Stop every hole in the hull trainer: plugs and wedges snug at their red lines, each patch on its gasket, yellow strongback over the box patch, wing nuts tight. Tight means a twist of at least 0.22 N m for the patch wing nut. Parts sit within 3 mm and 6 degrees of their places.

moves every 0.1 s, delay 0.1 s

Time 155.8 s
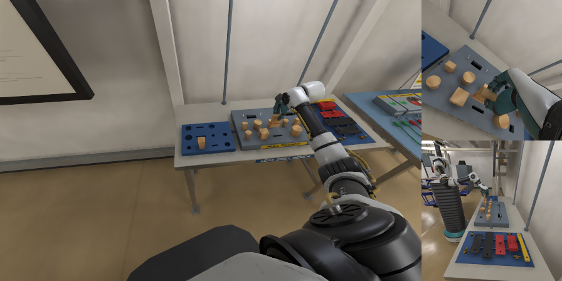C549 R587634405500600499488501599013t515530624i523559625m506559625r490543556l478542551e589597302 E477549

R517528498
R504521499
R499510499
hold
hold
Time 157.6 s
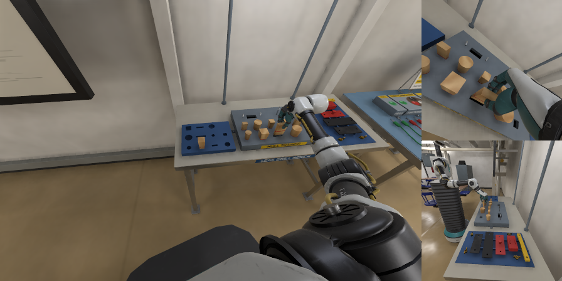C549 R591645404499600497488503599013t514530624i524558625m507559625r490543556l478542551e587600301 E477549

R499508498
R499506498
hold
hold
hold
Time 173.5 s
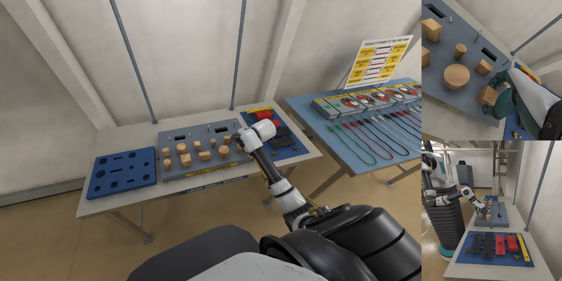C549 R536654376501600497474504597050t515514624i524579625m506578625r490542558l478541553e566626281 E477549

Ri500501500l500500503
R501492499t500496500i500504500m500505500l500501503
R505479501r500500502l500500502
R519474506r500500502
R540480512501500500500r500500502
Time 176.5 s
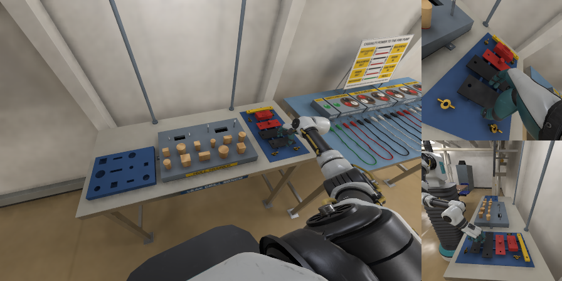C549 R597666396500600500473500596059t515509624i523584626m506584625r490540566l478539560e589603295 E477549

R499506499
hold
R499500498
hold
hold
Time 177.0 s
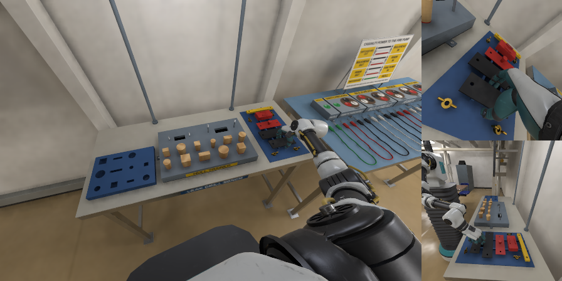C549 R597669396500600500473500596060t515509624i523584626m506584625r490540566l478539560e588604296 E477549

Rt500505500i500496500m501495500
R499500499
R499500499t500505500i500496500m500501500
Rt500499500i500495500
Rt500503500i500499500m500498500
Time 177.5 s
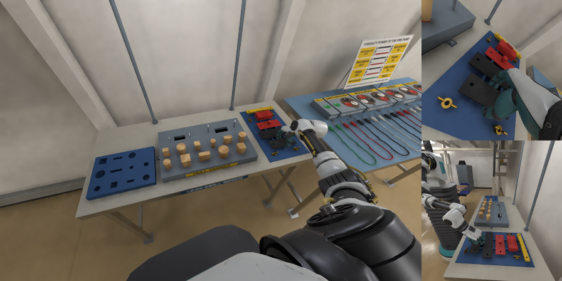C549 R597669396500600500473500596054t515512624i524581626m506582625r490540566l478539560e588604296 E477549

Rt500511499i500495499m500492499r500500498l500500498
Rt501521497i499491499m500489498r500500497l501500497
Rt502523497i499490499m499490498r500500497
Rt502523496i499489499m499489498r500500497l501501497
R499493499r500500497
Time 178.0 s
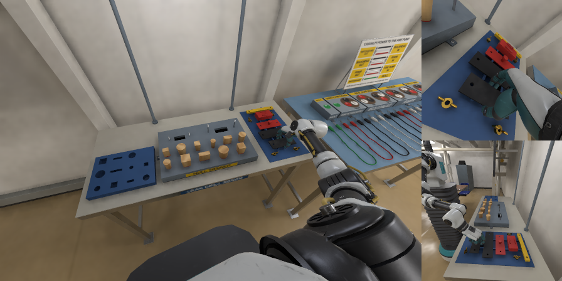C549 R597669396500600500473500596049t515515624i523579625m506579625r490540563l479539556e588604296 E477549

R499485499i499488498m500488497r500500497l500501498
R499474499t501522496r500500497l500500498
R499464498
R494456498r500501497l500501498
R486454498
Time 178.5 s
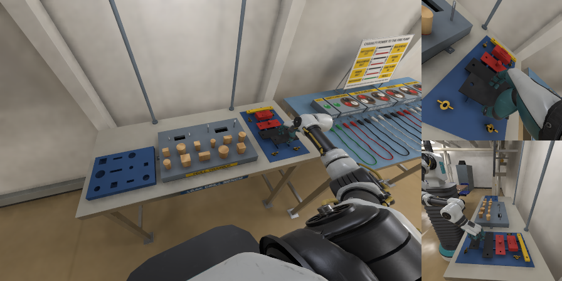C549 R596656396500600500473500596049t515515624i523579625m506579625r490540558l479540553e595598293 E477549

R472459498500502500500
R457471497500505500500m500489498r499501499l500501499
R446484497500508500500
R443493497500511500500
R442496498500513500500r500502499
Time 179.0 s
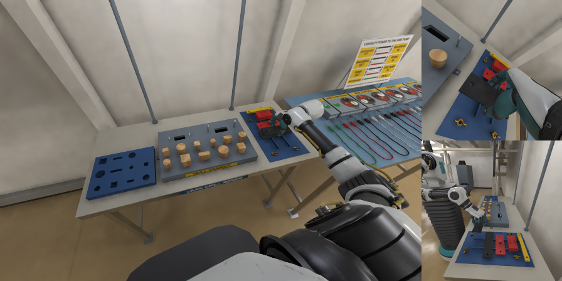C549 R575644395501600500483500599049t515515624i523579625m507579625r490542557l478542551e593602291 E477549

R442496498500513501500
R442496497500514501500
R443497497500514500500
R443497497499514499500
R443497497499514499500
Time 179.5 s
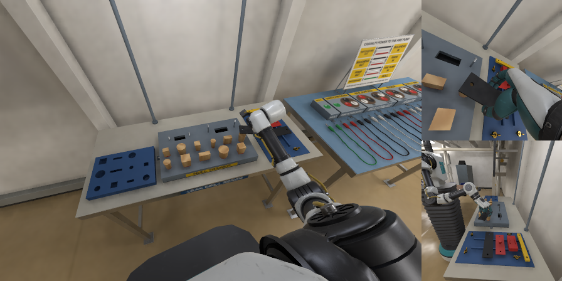C549 R546643393500600500508500600049t515515624i523579625m507579625r490543556l478542551e562621295 E477549

R444497497500513499500
R445497497500511500500
R449497497500509500500
R455497497500507500500
R464497497500505499500
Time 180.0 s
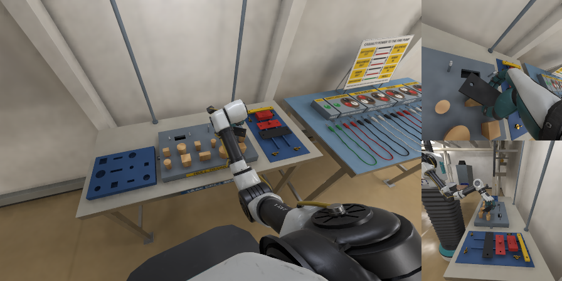C549 R520642392499600500527500596049t515515624i523579625m507579625r490543556l478542551e529624296 E477549

R473497497
R483498498
R493498499
R498498499
hold
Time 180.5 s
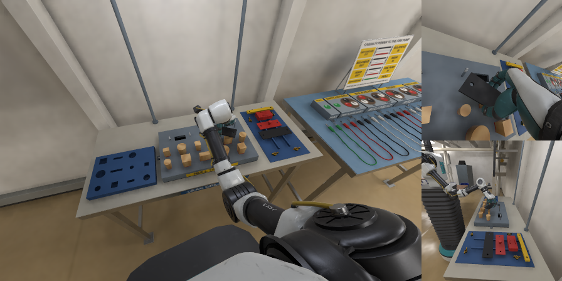C549 R512642392500600500529500596049t515515624i523579625m507579625r490543556l478542551e522622296 E477549

hold
hold
B500500501
B500496507
B500490519
B500484533
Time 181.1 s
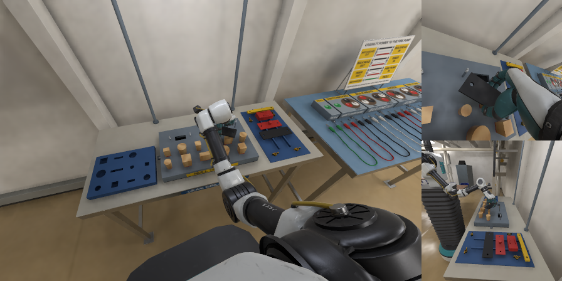C549 R512642392500600500529500596049t515515624i523579625m507579625r490543556l478542551e523623297 E477549

B500478546
B500472557
B501468564
B502465570
B502465573
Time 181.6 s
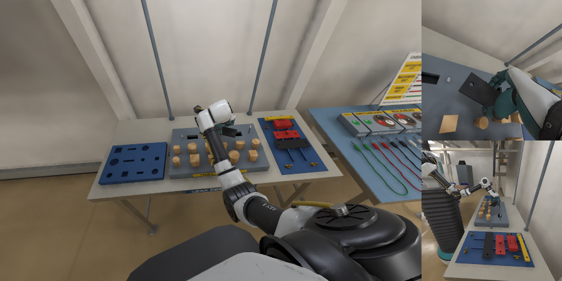C549 R512642392500600500529500596049t515515624i523579625m507579625r490543556l478542551e522623298 E477549

B501464574
B501465571
B501469564
B501473556
B500478546
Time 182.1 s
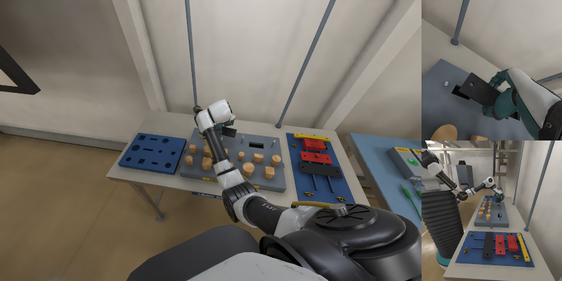C549 R511642392500600499529500596049t515515624i523579625m507579625r490543556l478542551e521622296 E477549

B500484533
B500490520
hold
hold
hold
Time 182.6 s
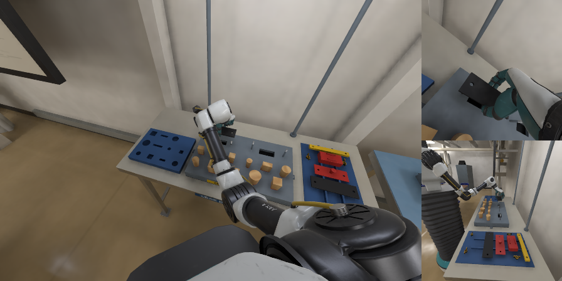C549 R511642391500600499529500596049t515515624i523579625m507579625r490543556l478542551e520623295 E477549

hold
hold
hold
hold
hold
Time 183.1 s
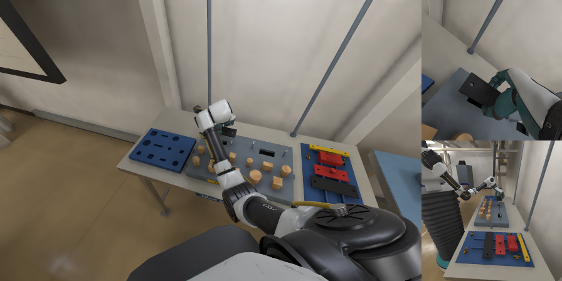C549 R512642392500600499529500596049t515515624i523579625m507579625r490543556l478542551e522623296 E477549

hold
R500505498
R500513498
R501521498501500499500
R501523498502500499500
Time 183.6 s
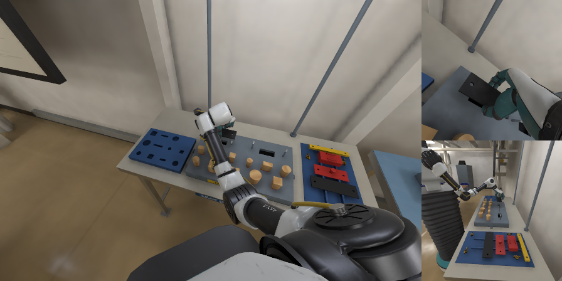C549 R512647392501600500529500596049t515515624i523579625m507579625r490543556l478542551e522624294 E477549

R500521498
R500516498
R500509498
R500502499
hold
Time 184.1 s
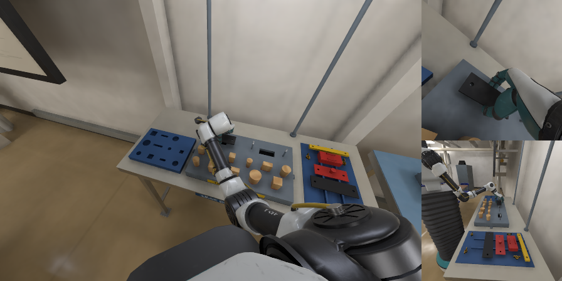C549 R513655391501600501529499596049t515515624i523579625m507579625r490543556l478542551e523625291 E477549

R499497499i500489499m499489497
hold
R499499499
R499501499501500499500
R499503499
R499504498
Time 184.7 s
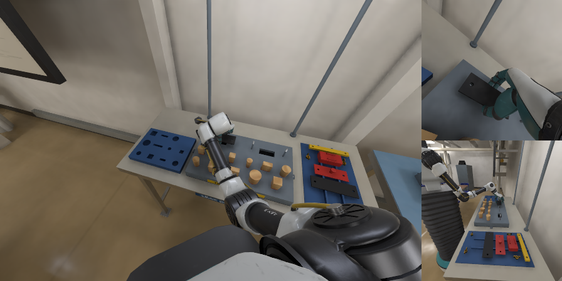C549 R512655392502600502529498596049t515515624i524579626m506579625r490543556l478542551e523626291 E477549

R500504498
R500505499
R500504499
hold
hold
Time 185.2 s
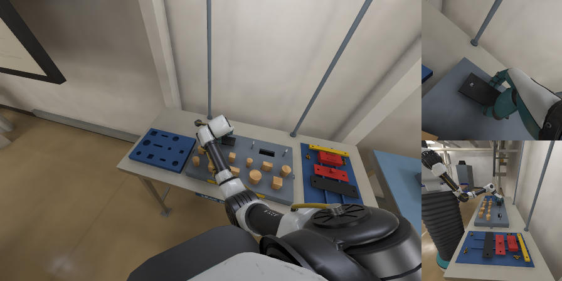C549 R512659392502600502529498596049t515515624i524579626m506579625r490543556l478542551e523626290 E477549

hold
hold
R499503499
R499508499
hold
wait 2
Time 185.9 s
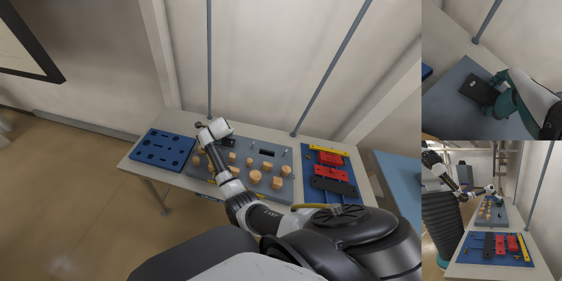C549 R512661392502600502529498596049t515515624i524579626m506579625r490543556l478542551e523626290 E477549

Rt501517497i499492499m500491498
R500497499t500506500i500497500m500497500
Rt500499500i500501500m500501500
Rt500497500i500503500m500503500
Rt500496500i500505500m500505500
Rt500490500i500511500m500511500r500498503l501498502
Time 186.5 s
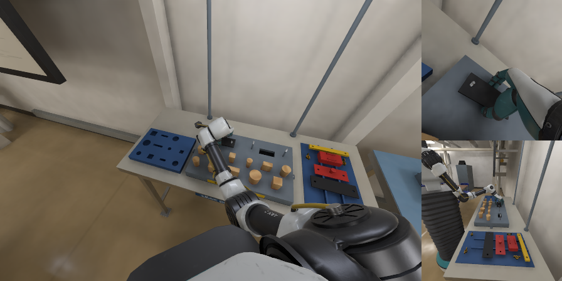C549 R512661392502600502529498596056t515511625i524582626m506582626r490543556l478542551e524626290 E477549

Rt500492500i500508500m500508500r500499503l500499503
Rt500496500r500498506l500498506
Rr500499504
Rl500500503
R500498498r500500502l501500502
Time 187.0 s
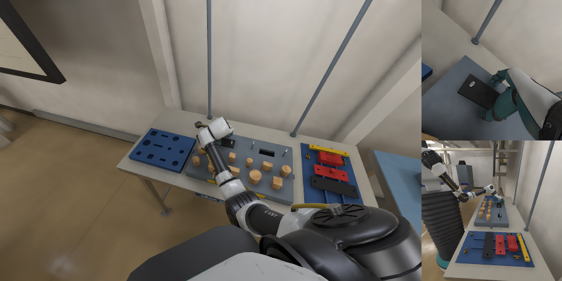C549 R513661392502600502529498596071t515504625i524590626m506590626r490541563l478539558e524626290 E477549

Rr500500502
Rr500500502
Rr500500502l500500501
hold
R499491499t500504500i500496500m500496500
R499478499
R505464497t500501500i500501500m500500499
R516455493t500505500i499498500m500497500
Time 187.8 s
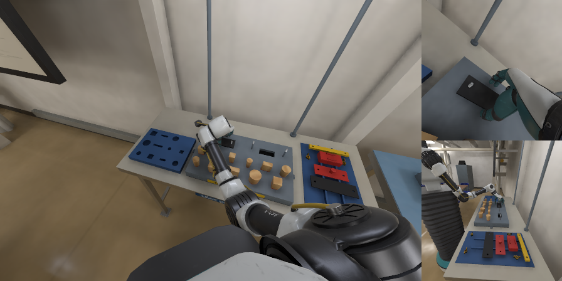C549 R513655391502600502529498596065t515507625i524587626m506587626r490541565l478539559e524626291 E477549

R532460487499498500500t500501500i500498500m500499500
R546475482499496501500t500506500i500497500m500496500l501500499
R556488478499494501500t500499500i500500499m500501500l501500500
R560494477499493500500m500501500
R558497478499494500500i500501500m500501500
